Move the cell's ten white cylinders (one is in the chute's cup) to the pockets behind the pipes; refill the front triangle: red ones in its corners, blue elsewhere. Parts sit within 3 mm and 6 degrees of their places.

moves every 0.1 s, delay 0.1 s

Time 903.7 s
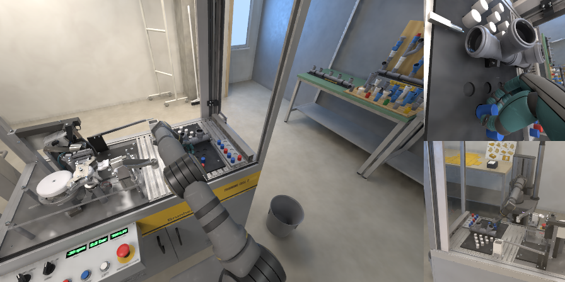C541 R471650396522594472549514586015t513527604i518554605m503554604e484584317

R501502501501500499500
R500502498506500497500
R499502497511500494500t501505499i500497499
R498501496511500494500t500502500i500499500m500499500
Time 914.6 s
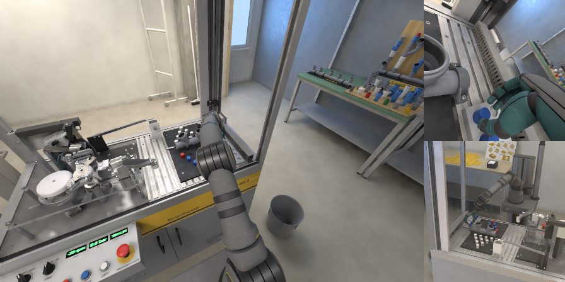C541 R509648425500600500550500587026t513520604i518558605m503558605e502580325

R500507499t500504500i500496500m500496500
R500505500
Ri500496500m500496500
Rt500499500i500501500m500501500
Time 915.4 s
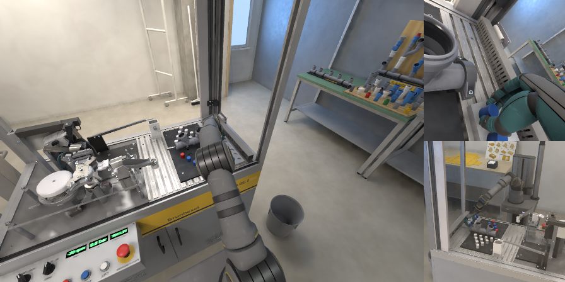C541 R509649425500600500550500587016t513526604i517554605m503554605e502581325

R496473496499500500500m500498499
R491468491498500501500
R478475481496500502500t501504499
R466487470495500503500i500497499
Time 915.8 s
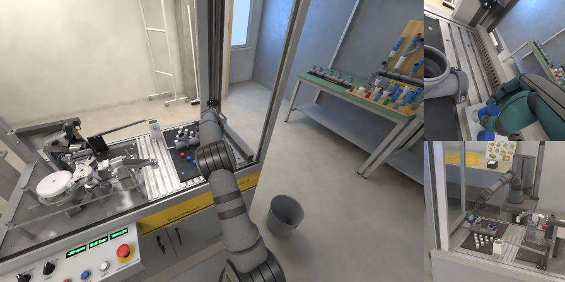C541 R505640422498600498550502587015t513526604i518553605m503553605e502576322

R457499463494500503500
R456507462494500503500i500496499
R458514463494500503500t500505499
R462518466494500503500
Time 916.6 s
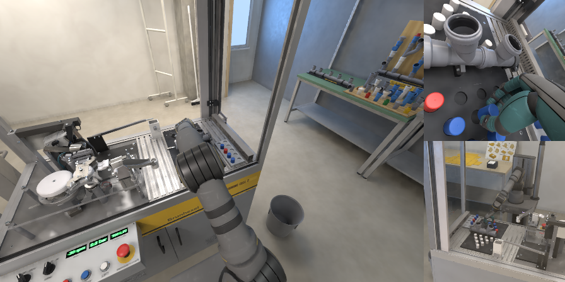C541 R480648400492599487549515586015t512526604i518553605m503553605e493570311

hold
hold
R500502501499500500500
R500504500498500499500
R500505500498500499500
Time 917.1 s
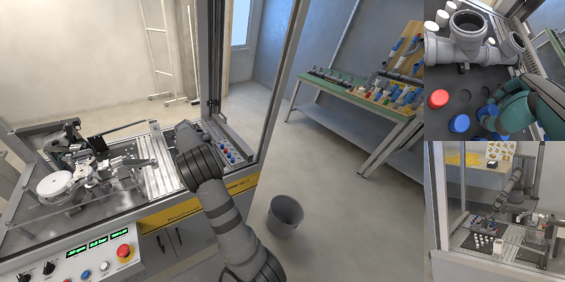C541 R480649400493599485549516586015t512526604i518553605m503553605e493571312

R500504500
R501502502
R502501503
R502501502
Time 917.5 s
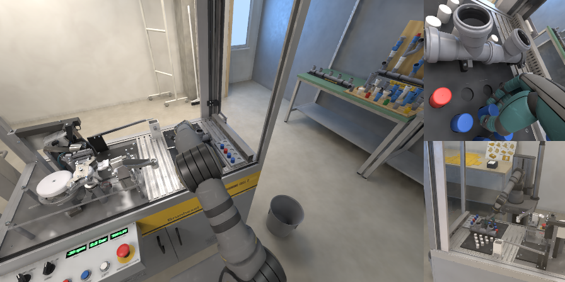C541 R480650400493599484549517585015t512526604i518553605m503553605e493572313

R501502501501500500500
R499503498506500497500
R499502496511500494500t501504499i500497500m500499500
R498501496511500493500t500501500i500499500
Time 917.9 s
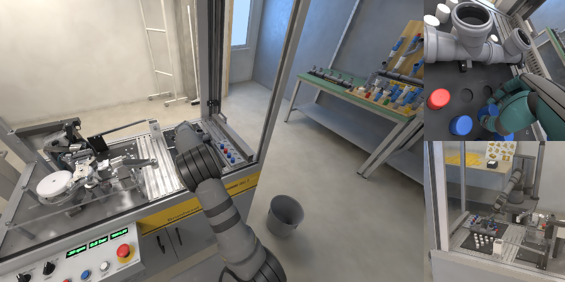C541 R480651400497600491550509586015t512526604i518553605m503553605e490572310

R499500498508500495500t500499500i500501500m500501500
Ri500501500m500502500
R500500500t500498500i500502500m500503500
Rt500498500i500503500m500503500
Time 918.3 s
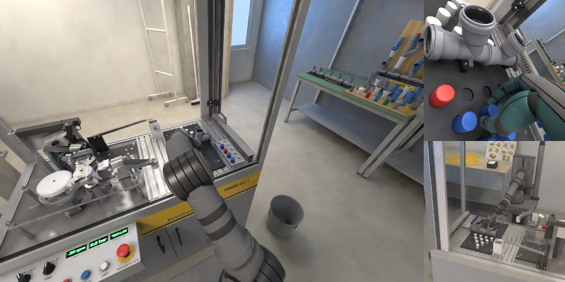C541 R480651400501600498550501587018t512524604i518554605m503555605e488571308

Rt500498500
Rt500497500m500502500
R500498500i500502500
R501490500
R504481502
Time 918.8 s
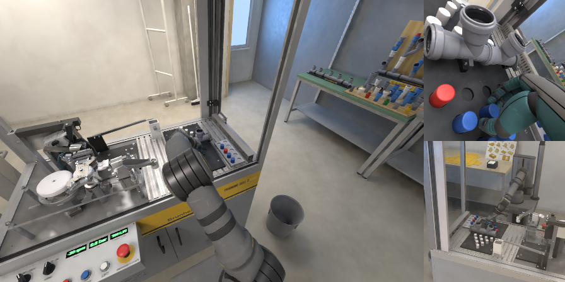C541 R480651400501600498550501587025t512521604i518558605m503558605e488571307

R518476510
R534476518
R548482525501500501500
R553489528
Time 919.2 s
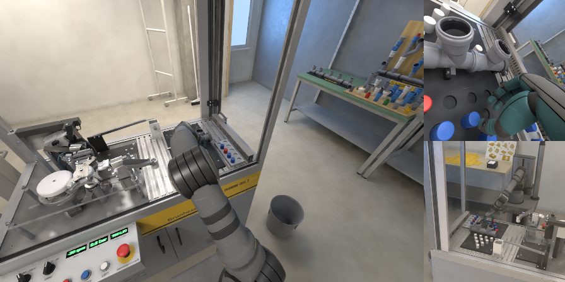C541 R488643404501600498550501587025t512521604i518558605m503558605e494569309

R555495529
R552500528501500500500
R542506522
R528511514
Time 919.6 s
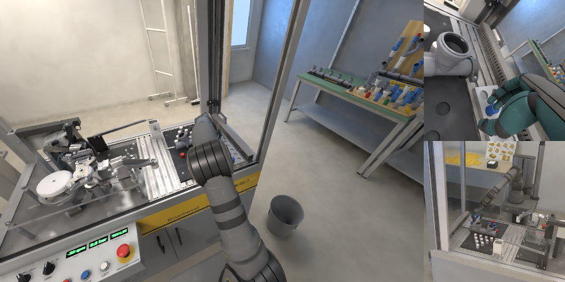C541 R509642415500600499550501587025t512521604i518558605m503558605e501571317

R515509507
hold
hold
hold
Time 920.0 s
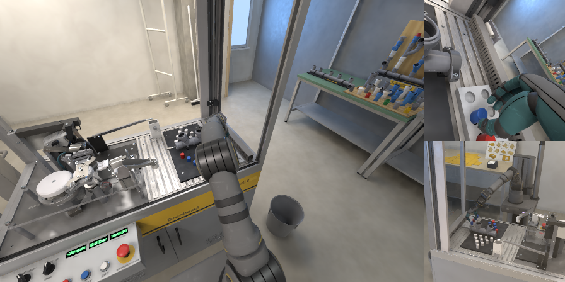C541 R513644417500600500550500587025t512521604i518558605m503558605e503572319

R500507500
R500514501
R500516501
R500512501t501503500i500498500m500498500
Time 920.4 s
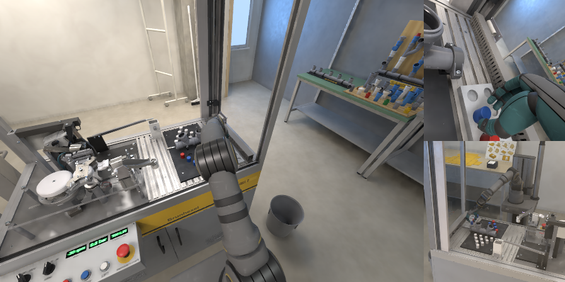C541 R513648417500600499550500587025t512521604i518558605m503558605e502574320

R500507500t501505500i500496500m500496500
R500504500
R500502500t500501500m500499500
Rt500503499i500498500
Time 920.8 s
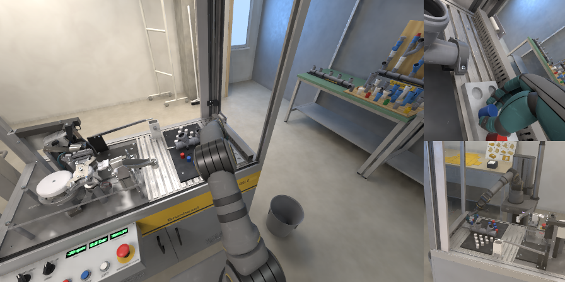C541 R513650417500600500550500587018t513524604i518554605m503555605e502574320

Rt500506498i500497499m500499499
R501499500m500499500
R501492500t500503500i500499500
R499485499500500501500t500501500
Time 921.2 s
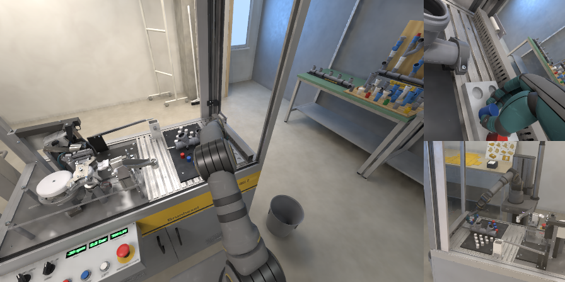C541 R513649417500600499550500587016t513526604i518554605m503555605e502574320

R489482495499500502500t501502500i499498500
R478484489496500502500i499497499m500498499
R467490482494500503500t501503499
R461495479493500504500i500497499
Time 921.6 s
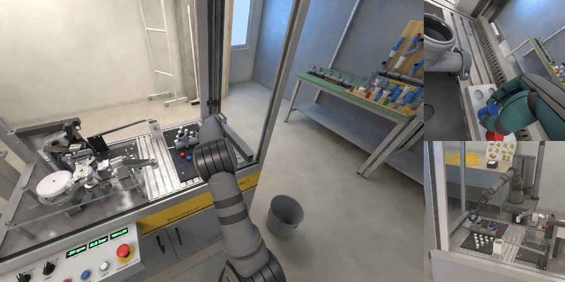C541 R506644413498600496550505587016t513526604i517554605m503554604e501571317

R458502477493500504500t500504499m500499500
R461506479494500503500
R471511484495500503500
R483514491496500502500
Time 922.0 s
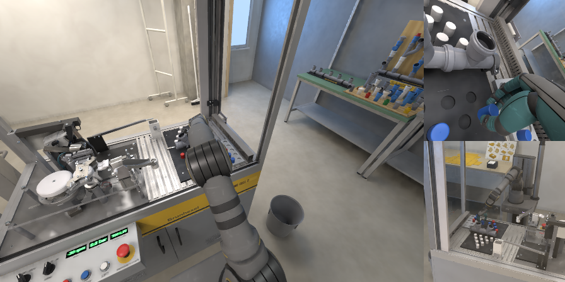C541 R491646405493599488549513586015t513526604i518554605m503554605e497570314

R493511496
hold
hold
Rt500504499
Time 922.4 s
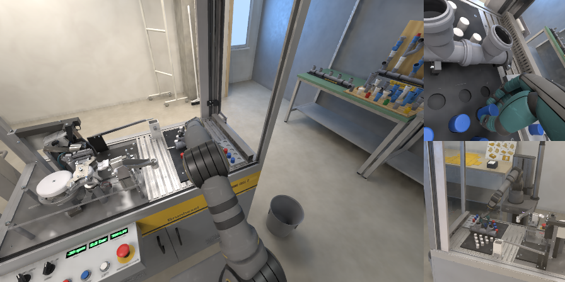C541 R489648404492599486549516586015t513526604i518554605m503554605e497571314

hold
Rt500505499i500497499
R500501500500500498500m500498499
R500503500501500497500
R499504500501499497500
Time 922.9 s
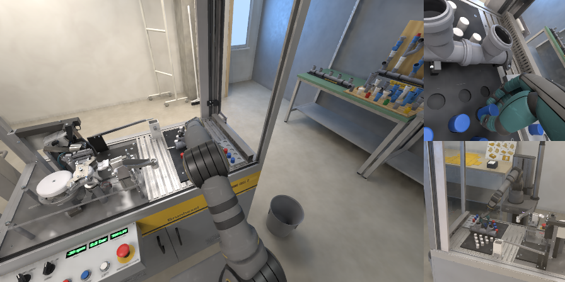C541 R489649404494599487550514586015t513526604i518553605m503554605e496571314

R500504500
R501502502
R502501503
hold
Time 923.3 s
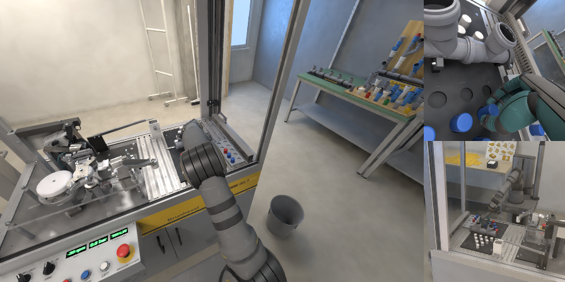C541 R490650405496599487549513586015t513526604i518553605m503554604e495572315

R501502501501500499500
R500503498506501496500
R499503496510501494500t500504499i500498500m500499500
R498501496511500494500t500501500i500499500
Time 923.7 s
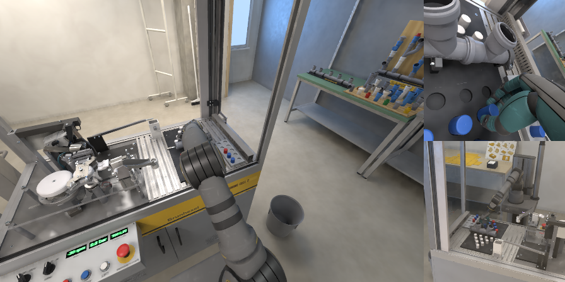C541 R490651405499600491550508586015t513526604i518553605m503554604e493572312

R499500498508499496500t500499500i500501500m500501500
R499500499t500499500i500501500m500501500
Rt500498500i500502500m500502500
Rt500498500i500503500m500503500
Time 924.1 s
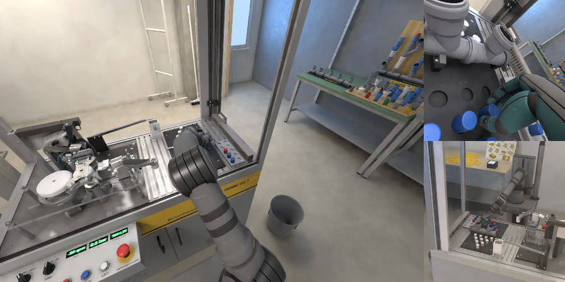C541 R489651404503600500549498587018t512525604i518555605m503555605e490571310

Rt500497500
Rt500497500m500502500
R501498500i500501500
R501492500t500498500i500501500m500501500
R503484500500501500500
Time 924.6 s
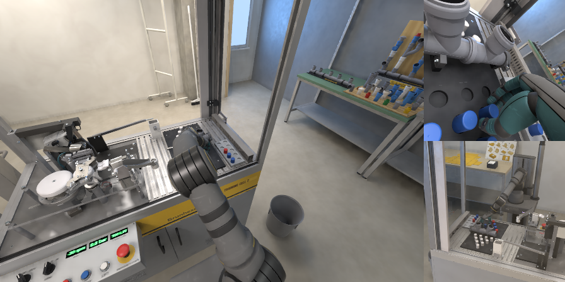C541 R489650404503600500549498587024t512521604i518558605m503558605e490571309

R516477499
R531475498500501501500
R545481496500502502500
R552488495
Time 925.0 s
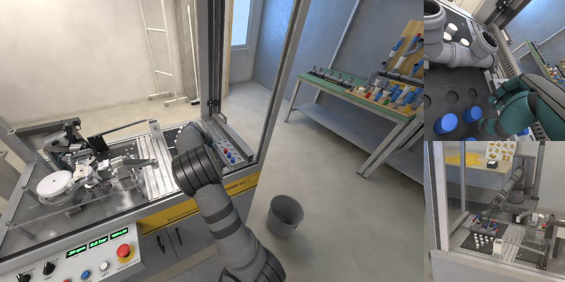C541 R496643403503600501550498586026t512520604i518558605m503558605e496566307

R554496494499502501500
R552500495499502501500
R541507496
R527510498500502501500
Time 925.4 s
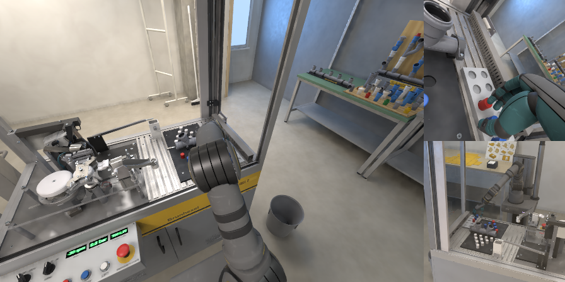C541 R516641401501600500553500585026t512520604i518558605m503558605e503562306

R513508499
hold
R501501500
hold
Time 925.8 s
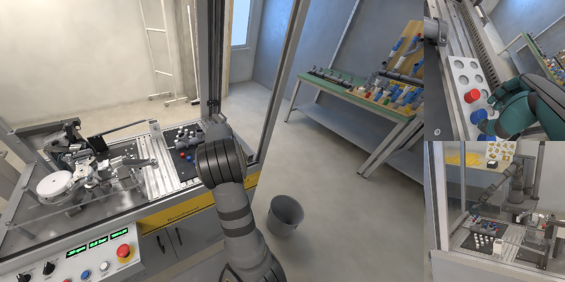C541 R520644401500600500554500584026t512520604i518558605m503558605e504562307

hold
R500507500
R500514500
R500516500
R500512500t501502500i500498500m500498500
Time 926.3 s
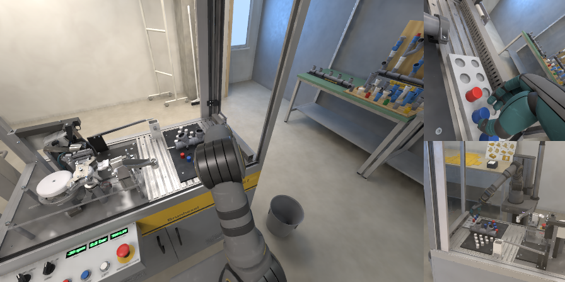C541 R520648401500600500554500584026t512520604i518558605m503558605e503564308

R500508500t501505500i500496500m500496500
R501505500
Rt500502500i500498500m500498500
Rt500503499i500498499
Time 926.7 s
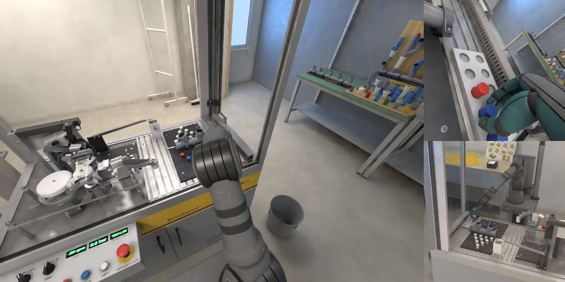C541 R521650401500600500554500584018t513524604i518555605m503555605e502564309

Rt500506499i500496499m500499500
R500499501t500504499i500497500
R500492501t500502500i500498500
R498484501t500503500
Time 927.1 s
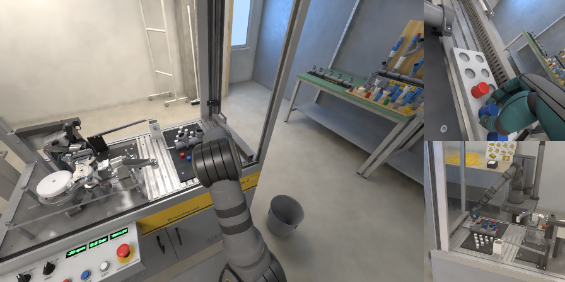C541 R521649401500600500554500584016t513526604i518554605m503554605e503564309

R491473501499499501500i499497499m500499500
R480468502498499502500t501504499
R465470504496499502500t501504499i499496499m500498500
R452477506496499502500
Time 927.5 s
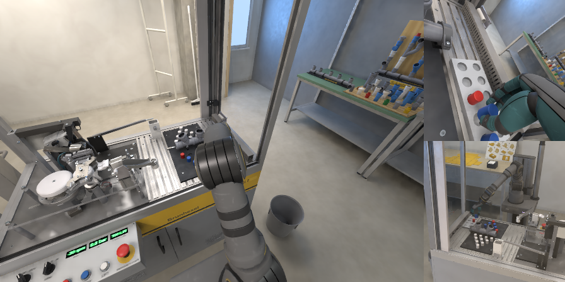C541 R516640401498600499553502585015t513526604i517554605m503554605e504562306

R443486507496498502500i500496499
R440493507496498503500
R440501507496499503500t501505498
R441508507496499503500t501506498i500495499
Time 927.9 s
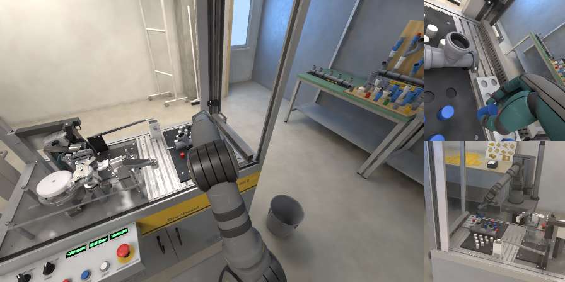C541 R495635403496600493551508585015t513526604i518553605m503553605e498566309

R445518507496499502500m501498499
R452526506496498502500t500506499
R467529504497499502500
R483527503498499502500
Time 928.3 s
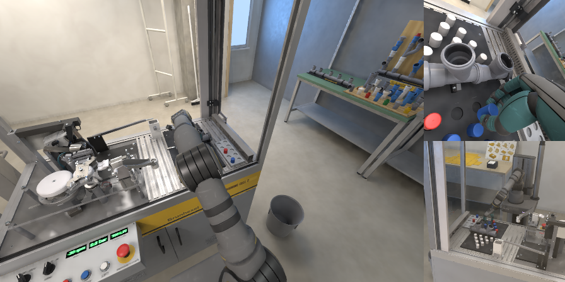C541 R474644406493599487550515586015t513526604i518553605m504553605e491576315

R494517501
Rt501504499i500497499m500499500
hold
hold
